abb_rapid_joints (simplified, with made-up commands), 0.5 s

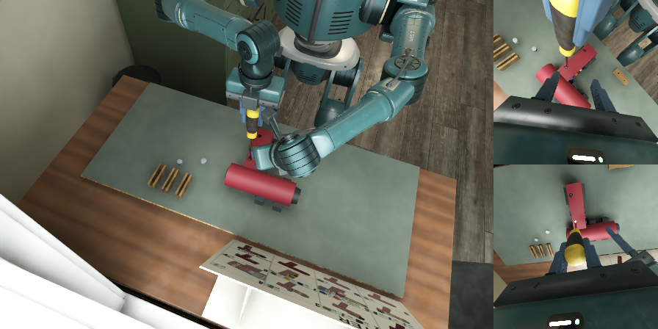R joints 102 17 -82 79 -80 103 -121, 490 -47 235, -1 0 -100, -8 100 0, 28. L joints 96 4 -100 38 -43 101 73, 519 7 169, -49 -36 -79, -60 80 0, 60. Torso joints 345. Base. Camera 973 99 839, -51 -16 -85, -36 93 3
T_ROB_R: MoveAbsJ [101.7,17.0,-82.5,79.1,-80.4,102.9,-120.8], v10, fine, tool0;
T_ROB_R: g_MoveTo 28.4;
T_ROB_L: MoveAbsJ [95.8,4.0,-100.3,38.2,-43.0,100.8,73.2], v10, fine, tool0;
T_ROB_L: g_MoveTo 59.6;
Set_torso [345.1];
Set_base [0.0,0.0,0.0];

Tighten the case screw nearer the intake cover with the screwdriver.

T_ROB_R: MoveAbsJ [100.3,17.6,-83.2,80.6,-81.3,101.4,-118.2], v30, fine, tool0;
T_ROB_R: g_MoveTo 18.6;
T_ROB_L: MoveAbsJ [95.8,3.9,-100.3,37.8,-43.0,101.0,73.1], v10, fine, tool0;
Set_base [0.0,0.2,0.0];
